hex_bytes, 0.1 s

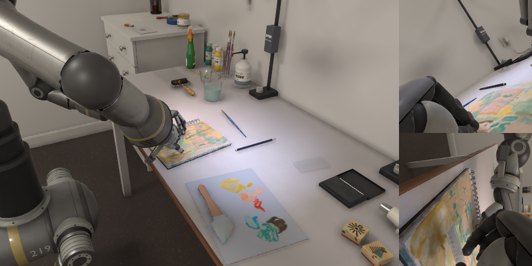R -61 558 838, 56 76 33, -50 0 87, 5, tips 15 26 90, 15 49 92, 5 37 56, -8 34 50, -18 34 45. L -59 576 969, 62 76 -19, -78 62 -7, 0, tips 11 -36 104, 17 -41 105, 3 -41 106, -11 -40 102, -23 -40 92. Camera 598, 0 51 86, 100 -1 0

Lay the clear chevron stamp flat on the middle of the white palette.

7FA7FB7F9800800800FFF800800800800800800800800800800800800800800800800800800800800800FEF800800800800800800800800800800800800800800800
